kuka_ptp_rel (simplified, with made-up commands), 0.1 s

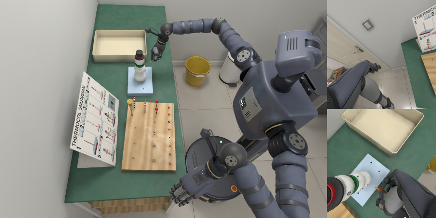R joints 42 82 -44 90 90 -71 94, 506 -479 143, 21 70 -68, 18 -71 -68, 1, tips 18 34 106, 18 56 108, 7 44 67, -10 41 59, -22 41 54. L joints 97 69 -66 124 73 -104 70, 462 315 349, 0 0 -100, -92 -38 0, 96, tips 15 12 123, 21 -106 124, 4 -106 125, -13 -107 122, -28 -104 102. Torso joints 691. Base. Camera 619 469 1090, -12 -53 -84, -99 11 7

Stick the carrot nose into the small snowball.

R: PTP_REL {A1 0.89, A2 -0.79, A3 0.56, A4 -0.34, A5 0.89, A6 -1.91, A7 3.72}
R: GRIP(0.0)
